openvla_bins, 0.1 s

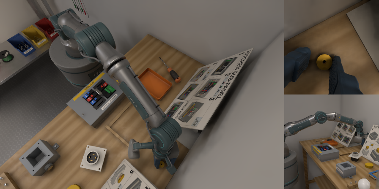R 69 292 633, -1 71 71, -100 6 -7, 37. Base. Camera 713, -1 -45 -89

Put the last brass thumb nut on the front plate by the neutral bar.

128 128 128 127 127 129 34 128 128 128
